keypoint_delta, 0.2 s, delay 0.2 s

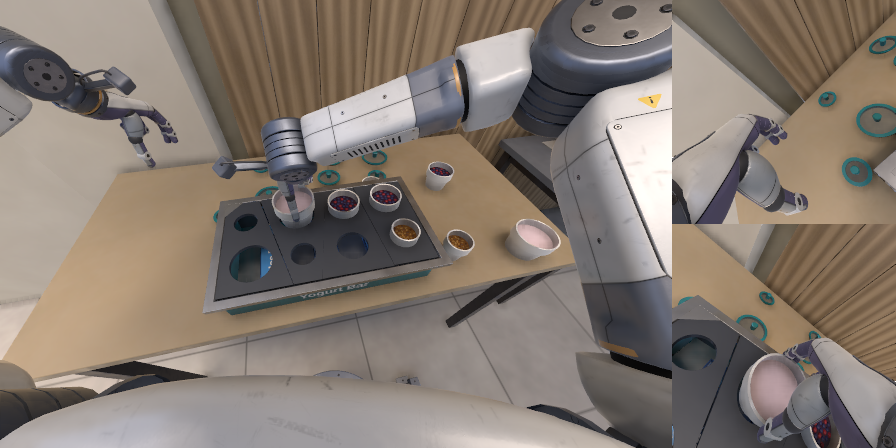R -102 380 380, 0 100 0, -21 0 98, 96, tips 15 -9 124, 23 103 125, 6 101 125, -10 43 56, -22 42 51. L -408 297 461, 0 100 0, 0 0 -100, 80, tips 15 1 124, 23 -94 125, 6 -94 126, -10 -40 66, -21 -40 59. Base. Camera 534, 0 78 62, 100 0 0

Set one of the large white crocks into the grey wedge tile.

R500531500496499513502500486t500506501i500497501m500496500r500500500l500500500 L500500500500499504500499495t500500500i500500500m500500500r500500500l500500500 B500500500
